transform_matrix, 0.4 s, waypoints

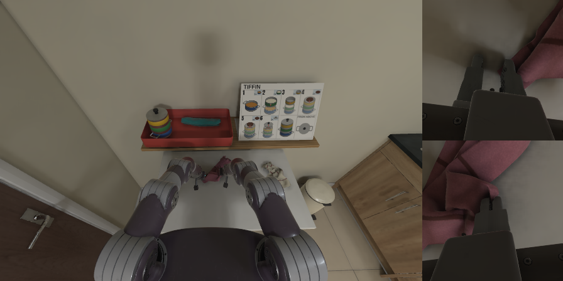R 590 -95 27, 40 7 -91, 4 -100 -6, 2. L 563 78 17, 29 -7 -95, -22 -97 0, 25. Base. Head 0 48. Camera 22 0 1012, 67 0 -74, 0 -100 0
right matrix: 0.915 0.043 0.400 0.590 0.017 -0.998 0.068 -0.095 0.402 -0.056 -0.914 0.027; gripper: 0.002
left matrix: 0.930 -0.223 0.291 0.563 -0.212 -0.975 -0.069 0.078 0.299 0.002 -0.954 0.017; gripper: 0.025
base: 0.000 0.000 0.000
head: -0.001 0.838

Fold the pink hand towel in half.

right matrix: 0.916 0.044 0.400 0.572 0.020 -0.998 0.064 -0.116 0.402 -0.051 -0.914 0.039; gripper: 0.000
left matrix: 0.930 -0.222 0.293 0.563 -0.211 -0.975 -0.067 0.079 0.300 0.001 -0.954 0.014
base: 0.000 -0.001 0.000
